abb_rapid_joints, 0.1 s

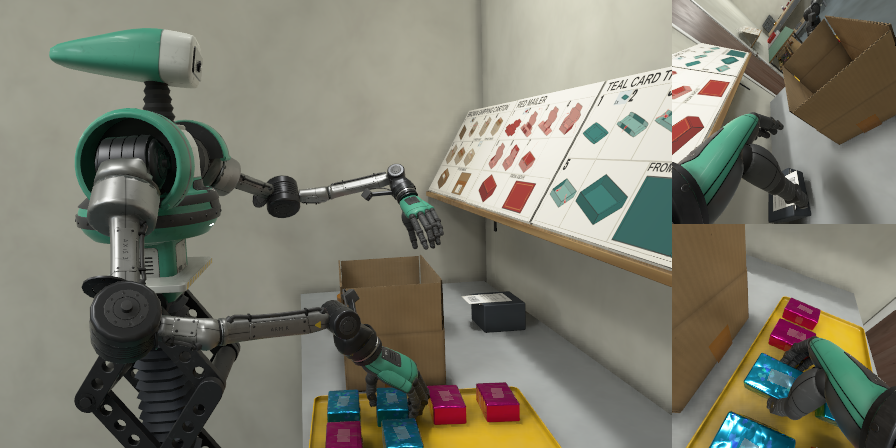R joints 2 43 -20 101 42 -49 32, 447 -228 35, -7 35 -93, 99 -4 -9, 52, tips 16 12 125, 21 79 126, 4 79 125, -12 79 122, -27 77 109. L joints 56 38 -34 59 94 -80 -82, 593 256 231, 21 -15 -97, -12 98 -18, 96, tips 15 12 123, 21 -106 124, 4 -107 125, -13 -107 122, -28 -104 102. Torso joints 366. Base. Camera 342 -1196 503, 2 99 -14, 100 -3 -6
T_ROB_R: MoveAbsJ [2.2,43.1,-20.4,101.1,42.4,-48.5,31.9], vmax, fine, tool0;
T_ROB_R: g_MoveTo 52.3;
T_ROB_R: Set_thumb [15.5,11.9,124.6];
T_ROB_R: Set_index [20.9,79.1,125.7];
T_ROB_R: Set_middle [3.8,79.3,125.4];
T_ROB_R: Set_ring [-12.4,78.9,121.7];
T_ROB_R: Set_little [-27.2,77.2,109.4];
T_ROB_L: MoveAbsJ [55.6,38.0,-34.0,59.1,94.2,-80.2,-82.1], vmax, fine, tool0;
T_ROB_L: g_MoveTo 96.0;
T_ROB_L: Set_thumb [15.0,12.4,122.9];
T_ROB_L: Set_index [21.3,-106.3,123.9];
T_ROB_L: Set_middle [4.0,-106.6,125.0];
T_ROB_L: Set_ring [-12.7,-106.7,121.6];
T_ROB_L: Set_little [-28.4,-104.3,101.7];
Set_torso [366.0];
Set_base [0.0,0.0,0.0];

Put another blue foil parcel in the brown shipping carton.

T_ROB_R: g_MoveTo 37.5;
T_ROB_R: Set_thumb [15.4,22.7,123.5];
T_ROB_R: Set_index [20.9,72.0,125.1];
T_ROB_R: Set_middle [3.9,75.4,124.9];
T_ROB_R: Set_ring [-12.3,77.9,121.6];
T_ROB_R: Set_little [-27.2,78.2,109.4];
T_ROB_L: Set_thumb [15.1,11.9,122.9];
T_ROB_L: Set_index [21.3,-106.2,124.0];
T_ROB_L: Set_middle [4.4,-106.9,125.1];
T_ROB_L: Set_little [-28.6,-105.2,101.6];
Set_base [-0.1,0.1,0.0];
